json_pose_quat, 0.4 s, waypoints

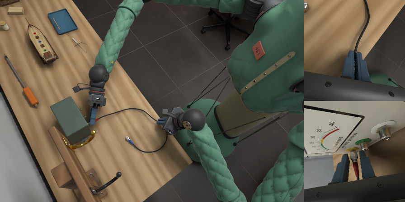R 843 -1 38, 33 83 -45, 19 -52 -83, 22. L 545 66 38, 39 -36 -85, -68 -73 0, 4. Camera 764 326 897, -22 -39 -90, -96 26 12
{"right": {"position": [0.843, -0.001, 0.038], "rotation": [0.488, -0.851, -0.001, -0.194], "gripper": 0.022}, "left": {"position": [0.545, 0.066, 0.038], "rotation": [0.099, 0.896, -0.351, 0.255], "gripper": 0.004}}

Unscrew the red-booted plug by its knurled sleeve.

{"right": {"position": [0.842, 0.000, 0.038], "rotation": [0.472, -0.858, -0.010, -0.201], "gripper": 0.000}, "left": {"position": [0.545, 0.065, 0.038], "rotation": [0.100, 0.895, -0.351, 0.256], "gripper": 0.000}}
